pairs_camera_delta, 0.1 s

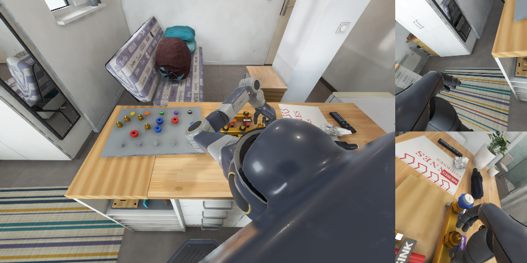R 328 -44 772, 0 67 74, 98 15 -13, 38, tips 15 20 125, 24 73 125, 6 74 125, -10 41 65, -22 40 58. L -509 351 336, 0 67 74, 71 53 -47, 96, tips 15 12 123, 21 -106 124, 4 -106 125, -13 -107 122, -28 -104 102. Base. Head -45 48. Camera 1550, 0 -67 -74

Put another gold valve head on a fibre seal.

R: position x=-13 y=-30 z=-24 rotation rx=+0.0 ry=-1.5 rz=-1.8 grip=-1 thumb thumb_x=+0 thumb_y=+0 thumb_z=-1 index index_x=+0 index_y=+0 index_z=+0 middle middle_x=+0 middle_y=+0 middle_z=+0 ring ring_x=+0 ring_y=+0 ring_z=+0 little little_x=+1 little_y=+0 little_z=+1 | L: position x=+0 y=+0 z=+0 | base forward=+0 left=+0 turn_left=+0.0
